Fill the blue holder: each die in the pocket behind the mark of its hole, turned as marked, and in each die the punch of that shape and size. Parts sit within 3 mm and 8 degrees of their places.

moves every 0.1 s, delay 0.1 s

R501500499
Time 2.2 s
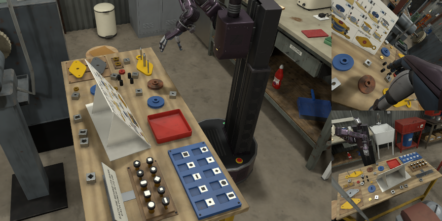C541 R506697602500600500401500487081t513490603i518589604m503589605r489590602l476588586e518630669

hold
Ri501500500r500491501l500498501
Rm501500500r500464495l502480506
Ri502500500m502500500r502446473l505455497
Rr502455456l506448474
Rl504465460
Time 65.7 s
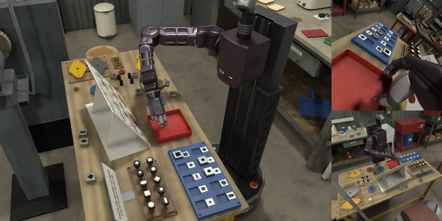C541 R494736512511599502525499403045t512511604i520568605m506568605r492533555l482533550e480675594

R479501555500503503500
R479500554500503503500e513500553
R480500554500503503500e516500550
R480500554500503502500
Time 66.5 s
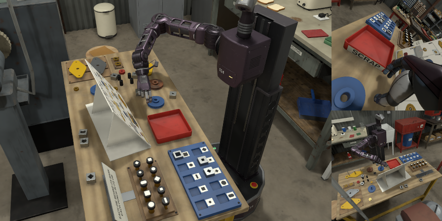C541 R476737555504600500517499401045t512511604i520568605m506568605r492533555l482533550e492677634

R479500553500503502500
R480502551501502502500
R482504546501502502500
R485510536
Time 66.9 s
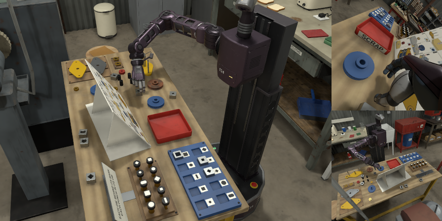C541 R467737576501600500513499401045t512511604i520568605m506568605r492533555l482533550e502678646

R489516526500502501500
R494517514
R498514506
R500508501
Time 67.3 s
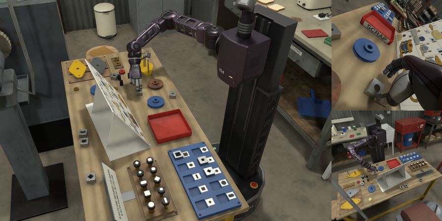C541 R463743585500600499511499401045t512511604i520568605m506568605r492533555l482533550e505678649

hold
hold
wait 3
R500499498
hold
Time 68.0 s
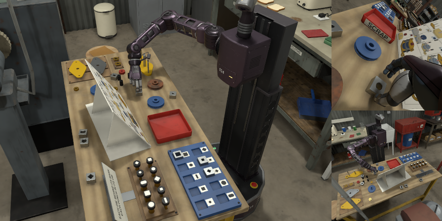C541 R463744585500600500511500401045t512511604i520568605m506568605r492533555l482533550e505679649

hold
hold
R500506498500497500500
R500512497501494500500
R500516498
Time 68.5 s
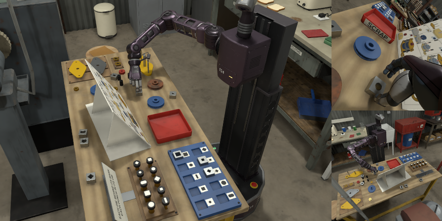C541 R463745585500600499512499401045t512511604i520568605m506568605r492533555l482533550e504679648

R501514499
R501509499500499501500
hold
hold
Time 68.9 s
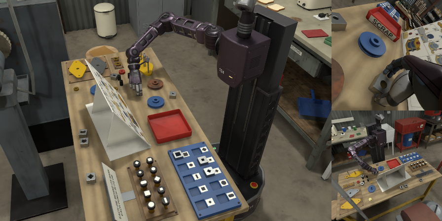C541 R463750585500600500517500401045t512511604i520568605m506568605r492533555l482533550e502680646

hold
Rt500505500i500495500m500495500
hold
Ri500495500m500495500
Rt500504500i500495500m500495500
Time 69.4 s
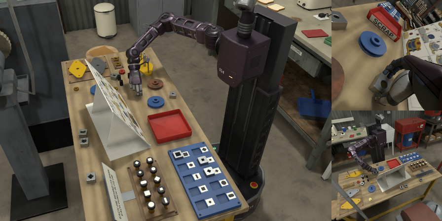C541 R463750584499600500517500402039t512514604i520565605m506565605r492533555l482533550e502680646

Rt500499500i500495500m500495500
Ri500496500m500495500
Rt500504500i499499500m500498500
Rt501515497i499496499m500496498r500501499l501500499
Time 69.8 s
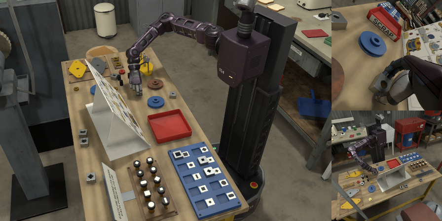C541 R463750584499600500517500402035t512513604i520560605m506560606r492533555l482533550e502680646

Rt502524494i499492498m499492497r500500497l501500498
Rt502525493i499490498m499490496
Rt502524493i499488497m499488496r500500498l500500498
Ri499487497m500487496r500500498l500500498
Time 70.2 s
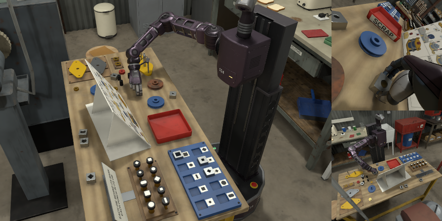C541 R463750585499600500517500402031t513517604i520561605m505560605r492534553l482533548e502680646

Rr500500498
Rr500500498l501501498
R501495500
R501486500i498488497r500500498l500500498
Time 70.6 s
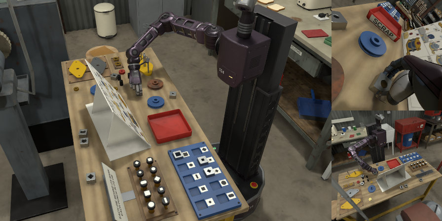C541 R463750584499600500517500402031t513517604i520560605m506560605r492534551l483534546e502680646

R502474496
R504465491499499500500
R508463482r500501498l500501499
R513470471499499500500
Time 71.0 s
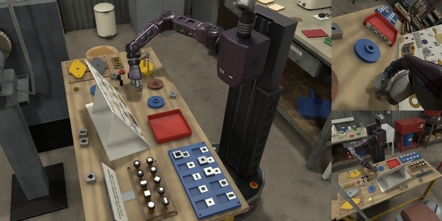C541 R464740583499600500518500402031t513517604i520560605m506560605r492533549l482533544e504679648

R518480459
R521490451499498501500
R523496446499498501500r499501499l500501499
R524499445499498501500e478499474
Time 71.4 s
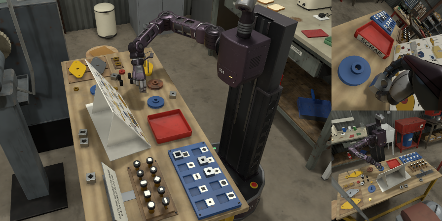C541 R470734566498600499520499402031t513517604i520560605m506560605r492534548l482534543e500678644

R524500445498498501500e478498471
R524499445e477496466
R524499445498498501500
R524499446498498501500
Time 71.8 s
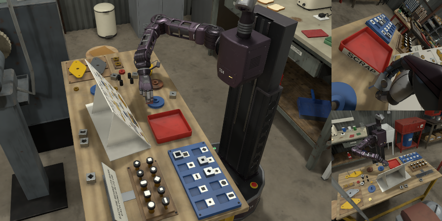C541 R480734545498600497522498402031t513517604i520560605m506560605r491535547l482535543e491677632

R524499445498498501500
R524499445498498501500
R524499445498498501500e485497450
R524499445498498501500
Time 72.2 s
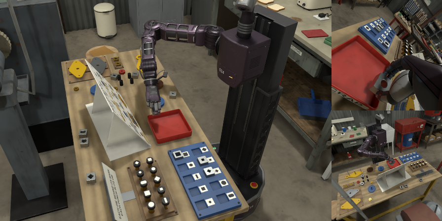C541 R489734523497600495525496403031t513517604i520560605m506560605r491535547l482535542e484677615

R524499445498498501500
R524499445498498501500
R524499446498498501500
R524499446498498501500
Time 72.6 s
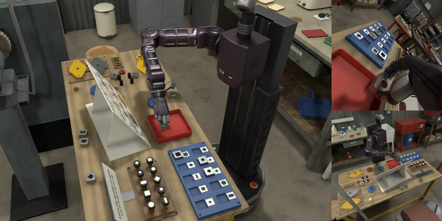C541 R498734502496600493528494404031t513517604i520560605m506560605r491535547l482535542e480677593

R524499446498499501500e508502446
R524499445498499501500e512502446
R523499445498498502500e516501446
R523499445
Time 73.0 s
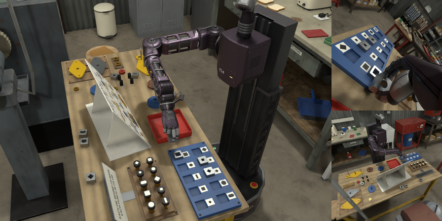C541 R506734483496600491530493405031t513517604i520560605m506560605r491535547l482535542e483678571

R522501449498499501500
R520505454498499501500
R516513464
R510521475499499501500
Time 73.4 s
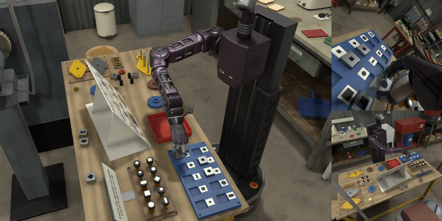C541 R516736461495599489532492406031t513517604i520560605m506560605r491535547l482535542e492681552

R505523486
R502519494
R500511499
R500505501
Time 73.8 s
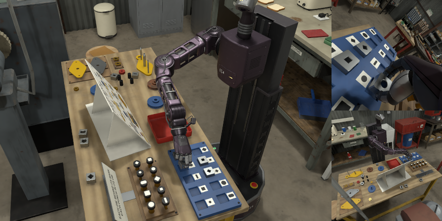C541 R518744455494599489533492406031t513517604i520560605m506560605r491535547l482535542e498687545

hold
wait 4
R501499501t501524493i499488497m499487495r500501500
hold
hold
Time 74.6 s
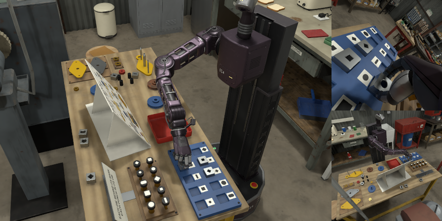C541 R518745456494599489533491406031t513517604i520560605m506560605r491535547l482535542e498688545

hold
R500499500499500500500
R500499500498499501500
R500501500
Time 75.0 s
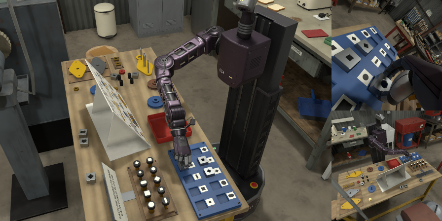C541 R517745456494599488533491406031t512517604i520560605m506560605r491536547l482535542e498688546

R501502500
R502503501
R503501502501500500500
R501502502505500498500
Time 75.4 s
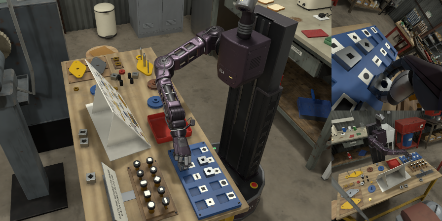C541 R518746456494599487534490406031t512517604i520560605m506560605r491536547l482535542e497689546

R500502499509500496500
R499504498510500495500
R500504498
R500504499e505509497
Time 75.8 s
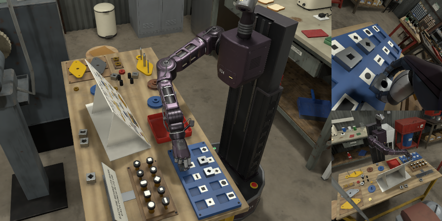C541 R517747455499600497533498406031t512517604i520560605m506560605r491536547l482535542e500690543

R501503500e503511499
R500502500
hold
hold
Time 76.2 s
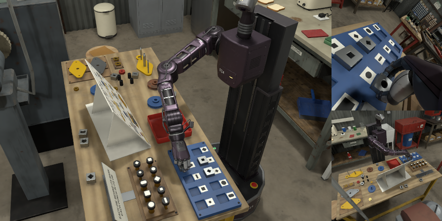C541 R517748455499600498533499406031t512517604i520560605m506560605r491536547l482535542e501693542

hold
R501501501t501512498i500494499m499493498
Rt500499500i500499500m500499500
Rt500498500i500502500m500502500
Rt500496500i500504500m500504500
Rt500496500i500505500m500506500r500500501l500500501
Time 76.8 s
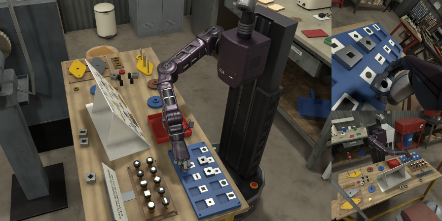C541 R517749455499600498533498406034t512515604i520561605m505561606r491536547l482535542e501693542

Rt501497500i500505500r500497503l501497503
Rt501499500i500502500m500502500r500498505l500499504
Rr500499503l501498505
Rr500500502
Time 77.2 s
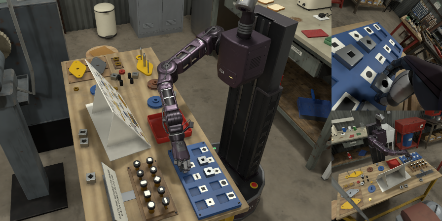C541 R517749455499600498533499406042t512512604i520566605m505567606r491534550l482533545e501693543

Rt500501500r500500502l501499503
R501494501
R500485502r500500502
R497476508500501500500r500500502l500500501
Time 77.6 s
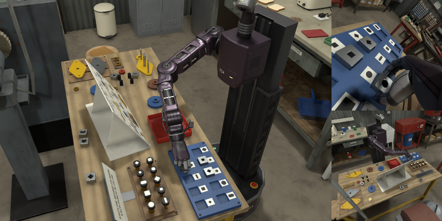C541 R517748456499600498533499406041t513513604i520566605m505566606r492534553l482533549e501693543

R492471517500502501500
R485475530500503501500r500500502
R479484541500503502500
R475492549500504502500e472489548
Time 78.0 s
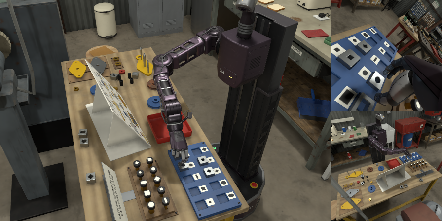C541 R514739462498600498531499405041t513513604i520566605m505566606r492534555l482533550e495687549

R473497553500504502500e475491551
R472500554500505502500e479494554
R472500554500505502500e484497554
R472501554500505502500e488498556
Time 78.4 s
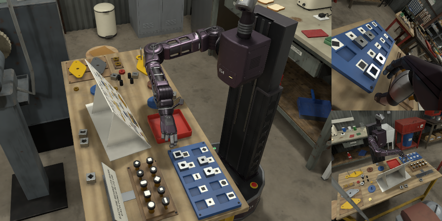C541 R503737481495600497525498403041t513513604i520566605m505566606r492534556l482533550e484683569

R473501554500505503500e492496556
R473501554500505503500
R473499553501505503500
R472500553501505503500
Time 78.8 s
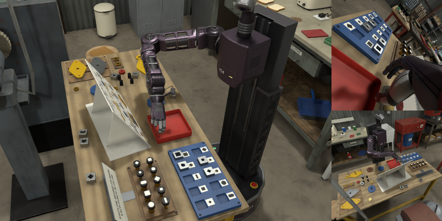C541 R491737502491599496519498402041t513513604i520566605m505566606r492534556l482533550e481682591

R473500553500505503500
R473501553500506503500
R472500554500506503500
R472500553501506503500
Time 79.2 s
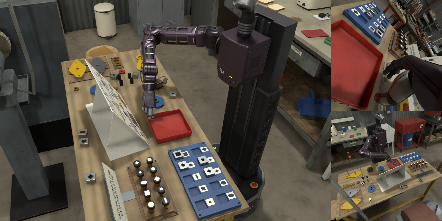C541 R480737523486599497511498401041t513513604i520566605m505566606r492534556l482533550e483682613

R473500553501506503500e519494544
R473500552501506503500e520492540
R473499552500506503500
R473499552500506503500
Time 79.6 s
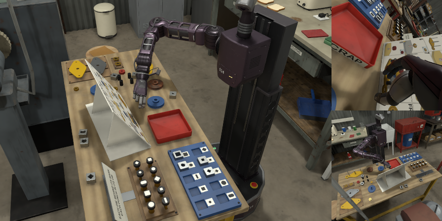C541 R468737545482598499503499400041t513513604i520566605m505566606r492534556l482533550e491679631

R472500553501506503500
R472500553501505503500
R472500553501505503500
R472500552501505503500
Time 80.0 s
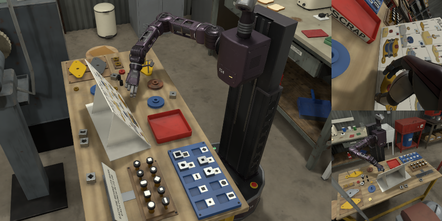C541 R458737563479598500496499400041t513513604i520566605m505566606r492534556l482533550e499679643

R472500553501506503500
R472500553501506503500
R472500553501505503500
R472500552501505503500
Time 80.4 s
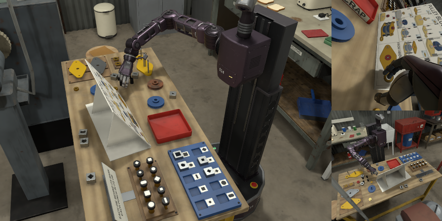C541 R447737584475597502489499401041t513513604i520566605m505566606r492534556l482533550e506678650

R472500552501505503500
R473501551501504502500
R474501549501504502500
R477505541501504502500
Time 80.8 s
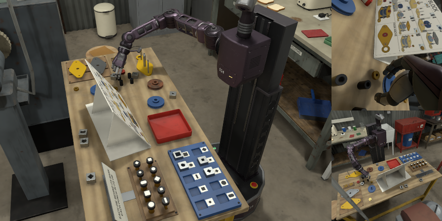C541 R434737608472596504482499402041t513513604i520566605m505566606r492534556l482533550e508678651

R483513532501503502500
R489517520
R495516510501501501500
R499511503
